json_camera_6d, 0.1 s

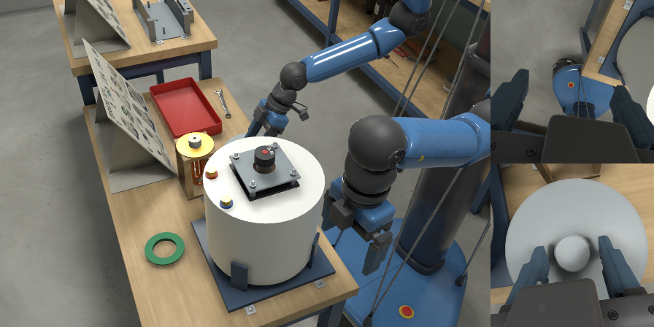R 27 -55 1325, -45 76 48, -38 -64 67, 58. L 174 133 786, -1 72 69, -52 -59 61, 94. Base. Camera 1691, 1 -72 -69
{"right": {"position": [0.027, -0.055, 1.325], "rotation": [-0.812, -0.115, -0.572, -0.377, -0.644, 0.665], "gripper": 0.058}, "left": {"position": [0.174, 0.133, 0.786], "rotation": [-0.852, 0.357, -0.383, -0.523, -0.593, 0.612], "gripper": 0.094}, "base": [0.000, 0.000, 0.000]}

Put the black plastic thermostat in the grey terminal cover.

{"right": {"position": [0.037, -0.074, 1.305], "rotation": [-0.808, -0.110, -0.579, -0.390, -0.638, 0.664], "gripper": 0.064}, "left": {"position": [0.175, 0.133, 0.786], "rotation": [-0.852, 0.356, -0.383, -0.523, -0.594, 0.611], "gripper": 0.094}, "base": [0.000, 0.000, 0.000]}
